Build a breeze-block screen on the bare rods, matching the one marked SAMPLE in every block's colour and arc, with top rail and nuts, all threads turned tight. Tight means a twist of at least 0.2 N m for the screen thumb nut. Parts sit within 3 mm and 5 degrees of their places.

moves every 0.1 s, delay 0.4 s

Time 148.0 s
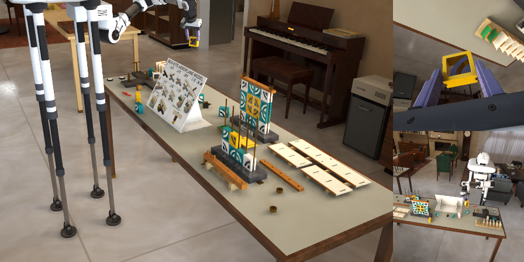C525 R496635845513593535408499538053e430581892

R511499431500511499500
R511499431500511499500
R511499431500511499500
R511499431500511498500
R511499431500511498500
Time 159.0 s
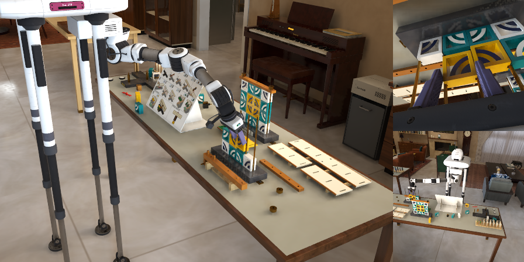C525 R545687625539589522452499588053e481620691

hold
hold
hold
hold
R492492499500500500511
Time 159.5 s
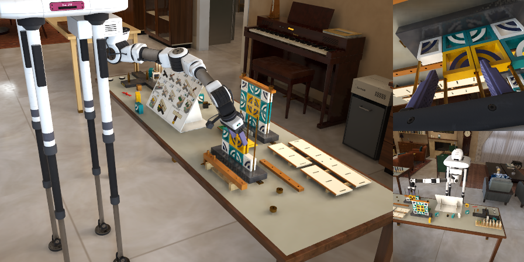C525 R545687625539589522452499588070e481620691

R485483499
R481474505
R483470513
R484465521
R484461527
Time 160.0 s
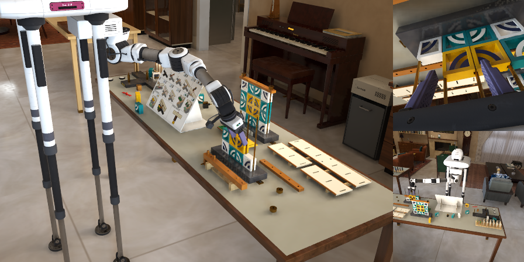C525 R543685624539589522452499588070e482617693

R483455534
R483450538
R482448542501499501500
R481449543500498501500
R479454547499496501500
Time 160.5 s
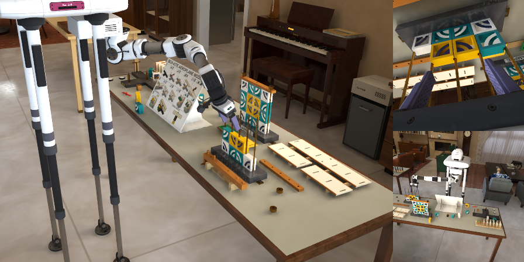C525 R534668633539589522452500588081e487602709

R477460551497494501500e494475554
R475471556495491501500e497491561
R474479560493488500500e496499564
R473489563492484500500
R472495563491482500500
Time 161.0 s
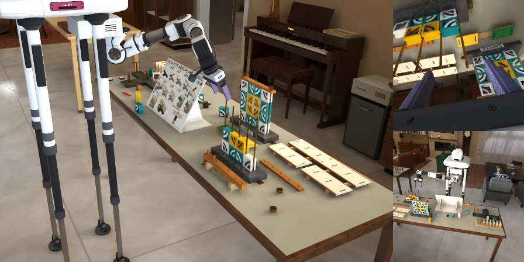C525 R525643655539590522449501586081e486585734

R472501563490479501500
R472503563488476501500
R471506563486471502500
R471508563483465503500e463518569
R471511562482459504500e457523567
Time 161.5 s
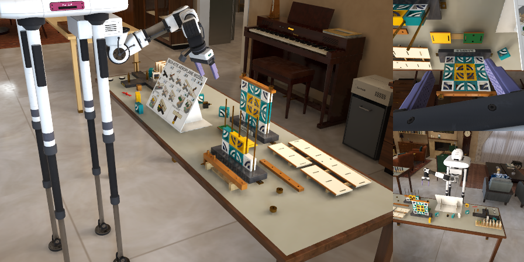C525 R511635685535592517430513571081e480584767

R472513560481454505500
R473514556481451506500e440515556
R474513551482451507500
R477512545486455508500
R481511538488461508500
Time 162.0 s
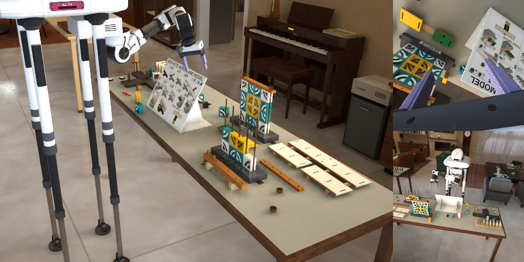C525 R495640719522597506403522507081e460593801

R487508528492471507500
R491505518495482505500
R496503508498492503500
R498501503500497501500
R500500500
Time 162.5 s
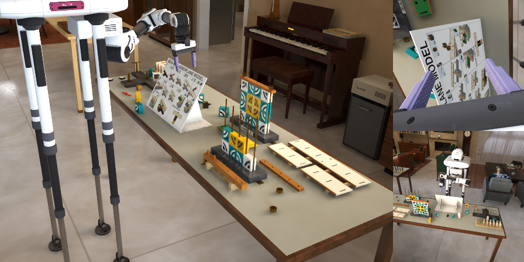C525 R485645739511599494420505440081e433600820

hold
hold
hold
hold
B505495500
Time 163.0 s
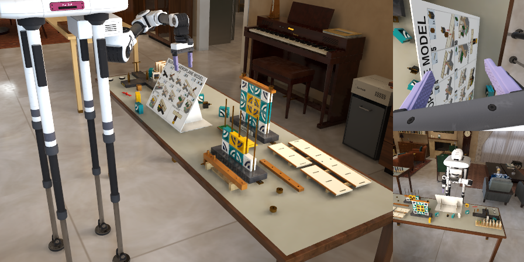C525 R484646742508599493428501431081e430600821

B512487500
B521476500
B528468500
B532464500
B533463501
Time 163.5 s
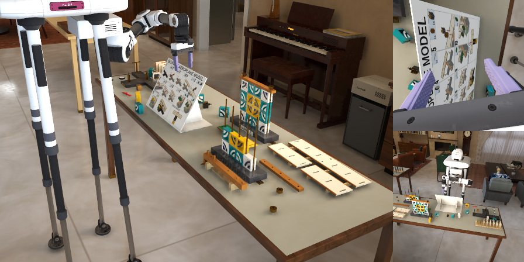C525 R485645742508599493428501431081e433600820

B531465501
B526470501
B519479500
B510489500
hold
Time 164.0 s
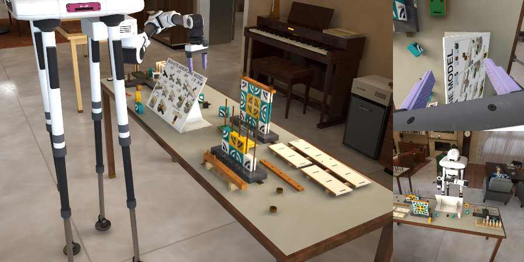C525 R508646734508599493428501431081e454600812

hold
hold
hold
hold
hold
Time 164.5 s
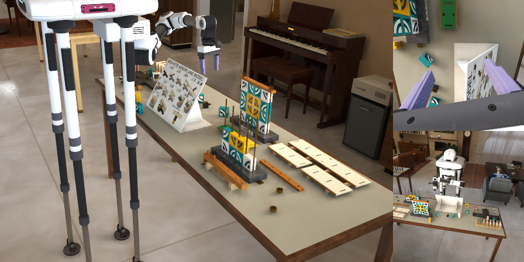C525 R515646731508599493428501431081e462600810

R499500501
R498500505499498501500
R495500512499495501500
R490500523498490502500
R485500534497486504500
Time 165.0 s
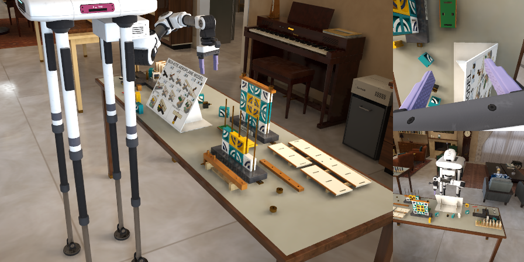C525 R515646732508599493428501431081e461600810

R480500547496481506500
R477500556495478507500
R474500561495475507500
R473499562495475508500
R473499562496475509500e442496492
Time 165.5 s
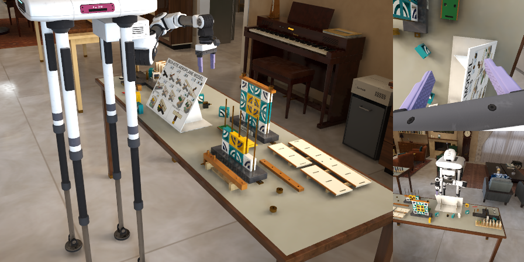C525 R511646742505599490439495421081e445604814

R474500562497475510500e448486488
R474499562497475510500e456479485
R474499562498475510500e464474483
R474500562498475510500e473478485
R474502562499475510500e483488490
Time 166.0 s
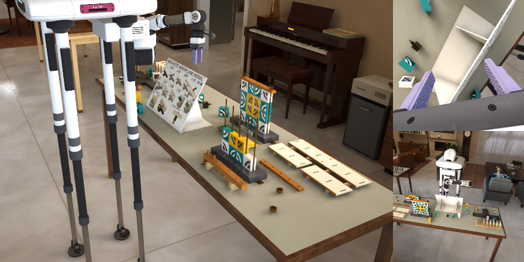C525 R498646773498598482479482404081e415606813

R475506561499476511500
R475513560500477511500
R476522557500478511500
R477530554500479511500e505500502
R480538550501481510500e510500504
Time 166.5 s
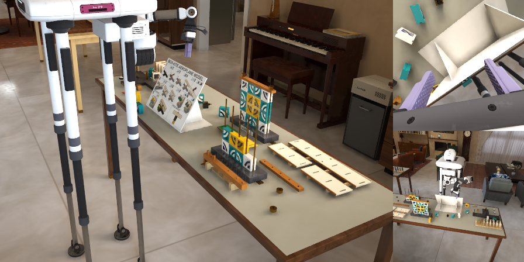C525 R485646804490596474526478406081e402598807

R482543547501482509500e513506507
R483548544501483509500
R483549542502485509500
R485546537502487508500
R488541531502489507500
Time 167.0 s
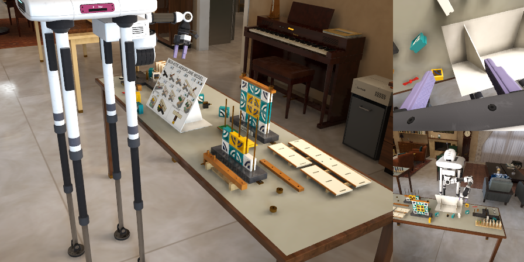C525 R473660831483593468562484423081e404600808

R490534523501491506500
R492529516501493505500
R493526511501495503500
R492526507502496503500
R493525502501497502500
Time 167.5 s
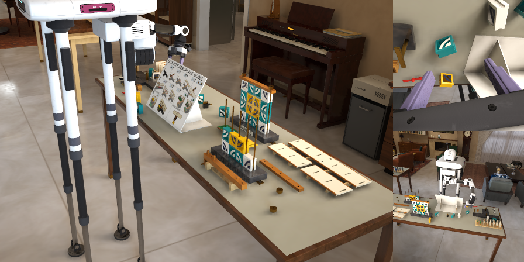C525 R465682850479591464580495440081e412611813

R494521497
R496513496
hold
hold
hold
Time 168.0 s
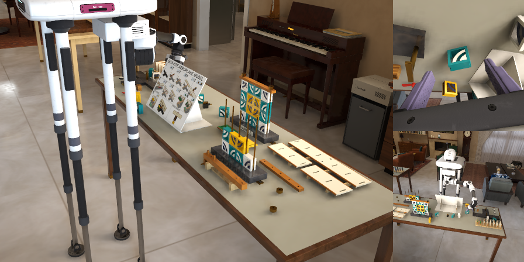C525 R460696853477590462585500447081e413618814

R496508494500500500487
R492517488
R489523484500501501500
R490522485
R491521487
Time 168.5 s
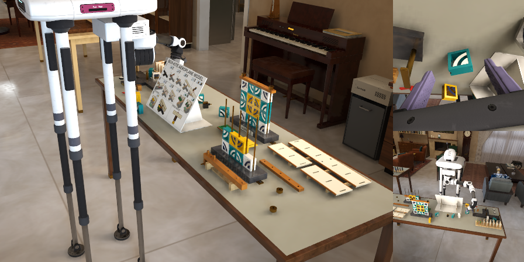C525 R460698852477590463585500447081e412618813

R493518490
R495511494
hold
hold
hold
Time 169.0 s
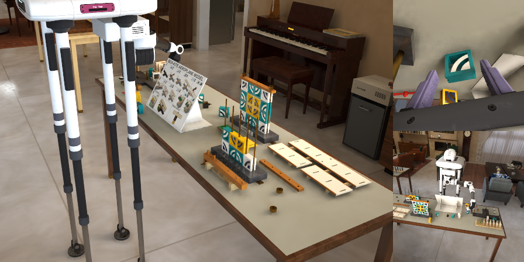C525 R455708845476590463584500446068e406622812

R501500500500500500460
R500500500500500500460
R500500500500500500460
hold
R500500500500500500460
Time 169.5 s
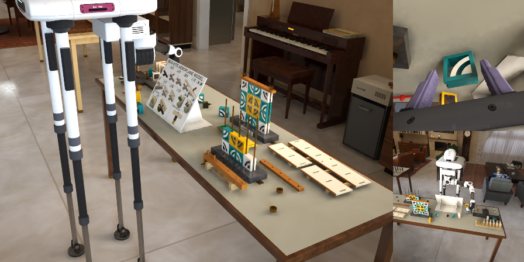C525 R455710844476590463584500446068e405622812

R500500500500500500490
R500500500500500500490
R500500500500500500490
hold
hold
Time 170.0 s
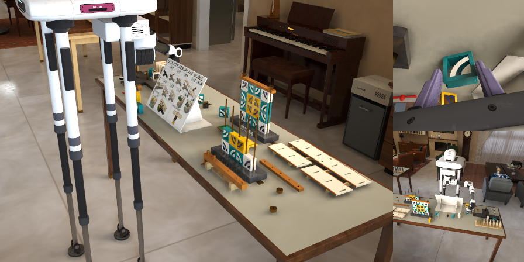C525 R455710844476590463584500446053e405622812

hold
hold
hold
R500488500
R500476500501501499500
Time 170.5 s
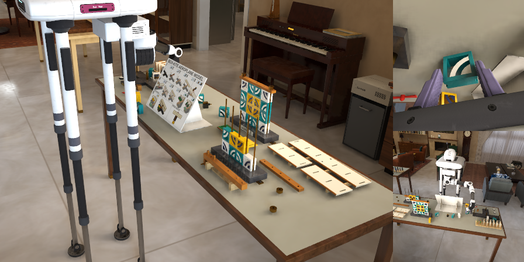C525 R455710844476590463584500446053e405622812

R501466500
R500464500501501499500
R501461500501502498500
R500459501502502498500
R501450500503503497500
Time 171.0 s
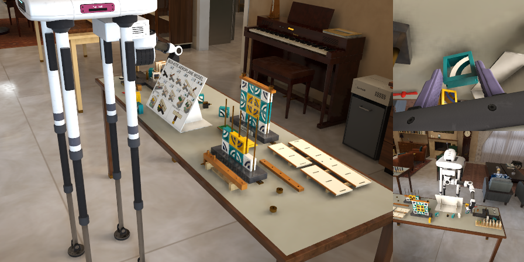C525 R455704844477590464584500446053e404618811

R501442500503504497500
R501436500504504496500
R501436500504504496500
R501435500504504496500
R502435499503505496500
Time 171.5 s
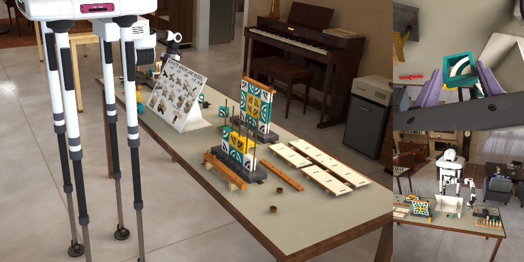C525 R455682845479593469582499442053e399604807

R506436496504505497500e497481490
R511439489504505497500e497491494
R521449477503504497500e499499499
R529460466503503497500e503496500
R537476457502503498500e507499503
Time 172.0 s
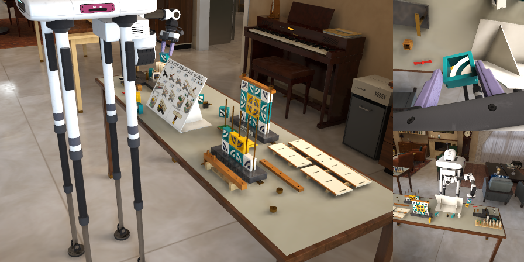C525 R456646845484596478576498436053e396589800

R541488452502502499500e512498505
R543497450501502499500e516500508
R543500450501502499500e520499509
R543501450501502499500e524498509
R543501450501501499500e529499511
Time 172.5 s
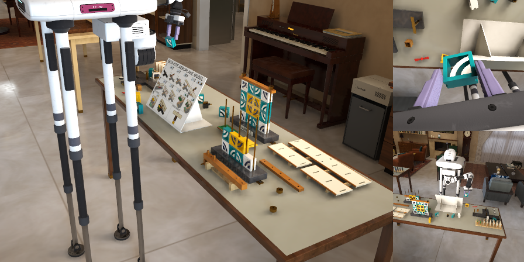C525 R468628830487598485573499431053e398587800

R544501449501501498500e534501512
R543501449501501498500e538500511
R543501449501501499500e542494507
R543500450501501499500
R540500454501502499500
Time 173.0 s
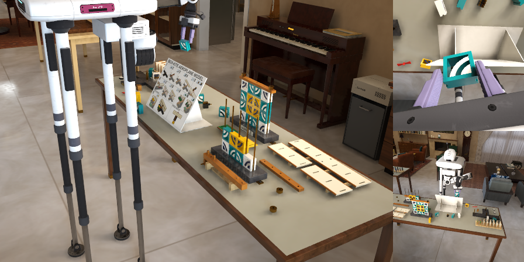C525 R490628805488599488571500429053e411586805

R534500459501502499500e543503505
R525500470501501499500e534510506
R517501481
R510500489500500499500
R507500492
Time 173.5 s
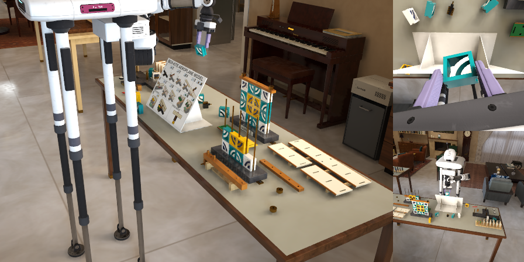C525 R511628780489599490569501427053e433583807

hold
R502500499
hold
hold
hold
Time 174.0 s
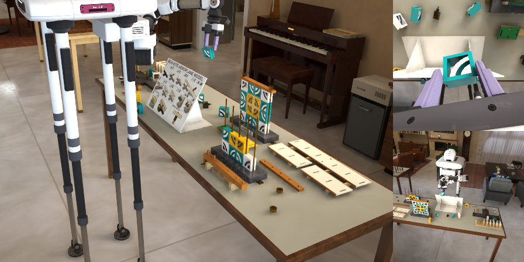C525 R517628772490599491568500427053e440584808

B498498500
B492491500
R499499499 B483482500
B475472500
B469466499
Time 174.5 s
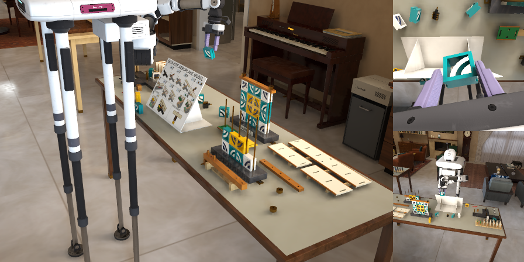C525 R518628772490599491568500427053e440584808

B466463499
B467464499
B471467500
B477474500
B485483500
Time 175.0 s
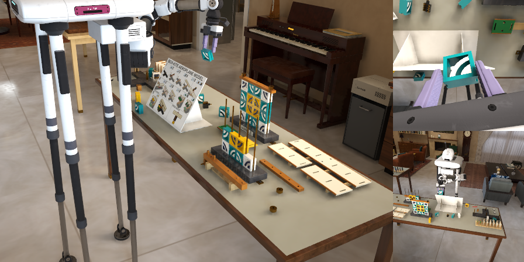C525 R514628756490599491568500427053e436584790

hold
hold
hold
hold
hold
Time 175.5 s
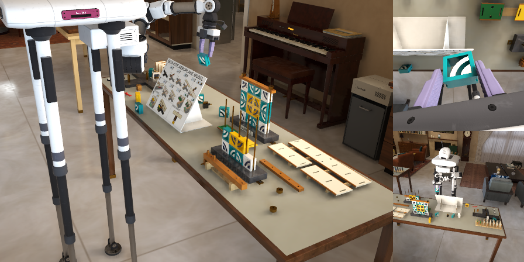C525 R510628738490599491568500427053e433584774

hold
hold
R500500499
R502500494
R504500489500501501500
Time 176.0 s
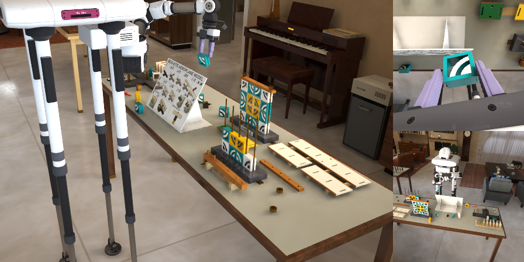C525 R510628739490599491568500427053e433584775

R508501482
R511501475499501502500
R516502461498502502500e537507497
R520503449498503503500e550511495
R524504440497504504500
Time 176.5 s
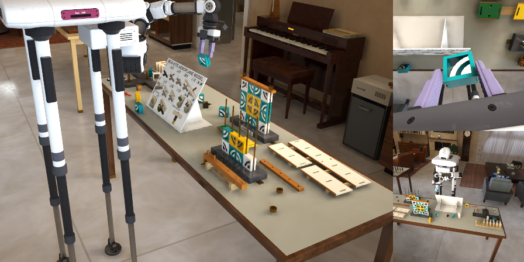C525 R512628735489599491568501426053e436583774

R525503437497504504500
R526503436497504503500e558502474
R526503436498504503500e562513472
R526504436497504504500e560513467
R526504436497503504500e554507462
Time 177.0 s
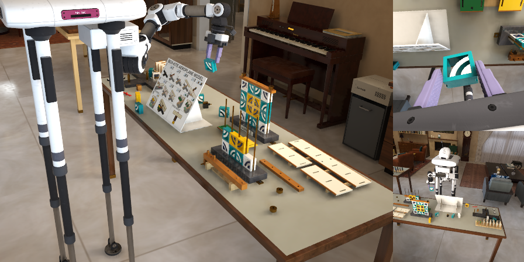C525 R522630710483598488564502423053e460584768

R525503436497503503500
R525502436497503503500
R526503436496504503500
R526503436496504503500
R525503436496504503500
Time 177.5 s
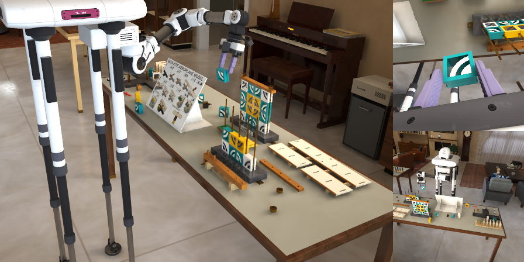C525 R534632681475596486559503419053e489588750

R525502437497503503500
R523502442497503503500
R521503449497502502500
R516503462497502501500
R512502472498501501500
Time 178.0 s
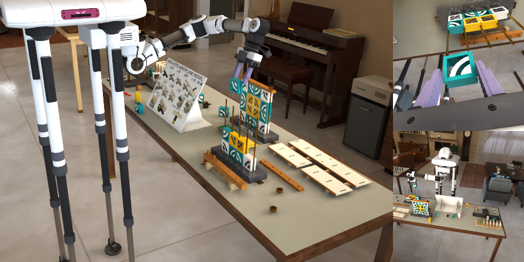C525 R548634645467593483553503415053e508592722

R510502478498501501500
R510503478498501501500
R510505478498501501500
R508508480499501501500
R506512485
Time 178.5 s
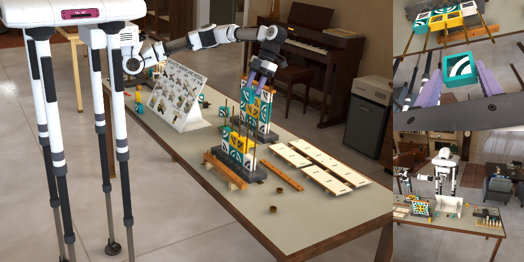C525 R555635627463591481550502413053e514596700

R504515490
R503510495499500500500
R501504498
hold
hold
